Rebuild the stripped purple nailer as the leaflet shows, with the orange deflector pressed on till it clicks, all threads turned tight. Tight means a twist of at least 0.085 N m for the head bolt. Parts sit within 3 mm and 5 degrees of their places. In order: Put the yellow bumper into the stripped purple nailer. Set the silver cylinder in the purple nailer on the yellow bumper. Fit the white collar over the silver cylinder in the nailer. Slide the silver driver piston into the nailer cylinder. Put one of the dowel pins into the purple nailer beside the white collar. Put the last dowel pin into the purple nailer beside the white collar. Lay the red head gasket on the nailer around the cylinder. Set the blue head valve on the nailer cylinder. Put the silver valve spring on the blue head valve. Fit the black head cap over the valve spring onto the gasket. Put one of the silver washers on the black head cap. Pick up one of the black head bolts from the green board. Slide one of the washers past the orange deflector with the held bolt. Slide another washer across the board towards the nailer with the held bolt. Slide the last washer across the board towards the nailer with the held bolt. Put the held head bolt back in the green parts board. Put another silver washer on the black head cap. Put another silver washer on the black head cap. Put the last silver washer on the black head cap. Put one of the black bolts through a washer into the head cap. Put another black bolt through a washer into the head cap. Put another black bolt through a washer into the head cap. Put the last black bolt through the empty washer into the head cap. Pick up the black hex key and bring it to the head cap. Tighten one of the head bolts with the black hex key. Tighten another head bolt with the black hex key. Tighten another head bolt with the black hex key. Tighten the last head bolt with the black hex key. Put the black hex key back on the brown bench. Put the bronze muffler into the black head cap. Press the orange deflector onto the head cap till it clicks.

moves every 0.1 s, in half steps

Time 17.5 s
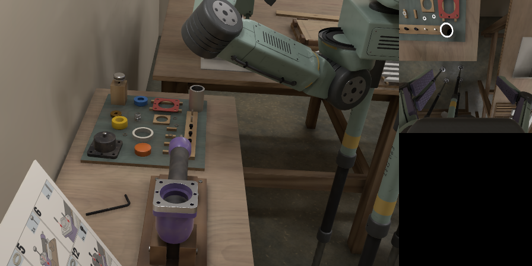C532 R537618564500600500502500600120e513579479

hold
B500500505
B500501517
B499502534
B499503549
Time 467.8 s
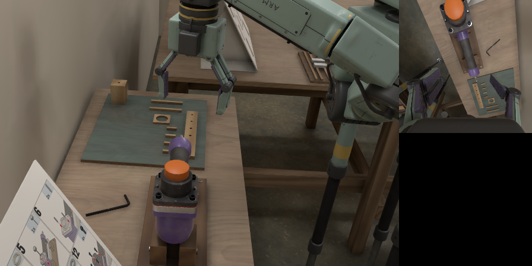C532 R505599442500600500406500534100e581571406

R500510507
hold
R500500500
hold
hold
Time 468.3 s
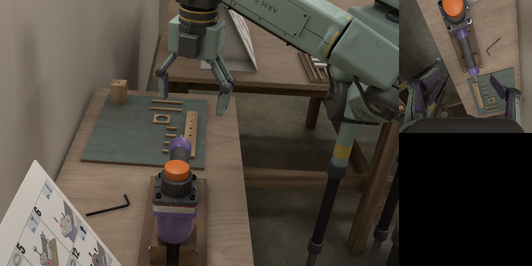C532 R505600443500600500406500534100e581571406

hold
hold
hold
hold
hold
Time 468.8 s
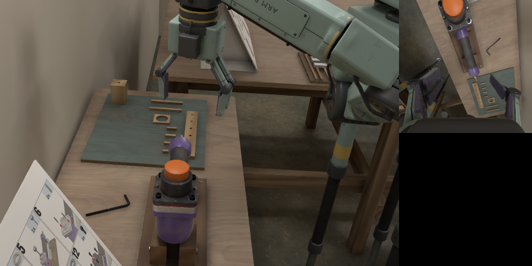C532 R505600443500600500406500534100e581571406

done
